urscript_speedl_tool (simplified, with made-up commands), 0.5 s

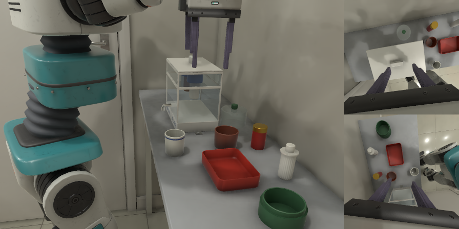R 105 148 758, -1 100 0, -100 -1 10, 72. L 68 142 1001, 0 100 0, 15 0 -99, 76. Base. Camera 420, 1 37 93, 100 -2 0

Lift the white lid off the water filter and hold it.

right: speedl(in_tool([0.002, 0.001, -0.001, 0.00, 0.00, 0.00]), a=5)
right: rq_move(112)
left: speedl(in_tool([0.002, 0.000, 0.001, 0.00, 0.00, 0.00]), a=5)
left: rq_move(103)
set_base([0.043, 0.000, 0.059])
